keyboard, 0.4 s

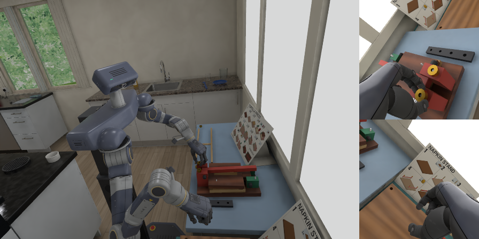R -7 645 493, 0 100 0, 100 0 4, 18, tips 15 24 125, 16 69 125, 7 44 74, -10 40 66, -22 39 59. L 16 746 946, 0 100 1, -75 0 67, 18, tips 16 -32 124, 23 -65 125, 6 -66 125, -10 -40 61, -21 -39 56. Base. Camera 887, -6 43 90, 99 13 0

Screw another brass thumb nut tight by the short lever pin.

R> x1 L> d1 w1 e43 x15 thumb 0 -1 0 index 1 2 -1 ring 0 -1 -3 little -1 -1 -3
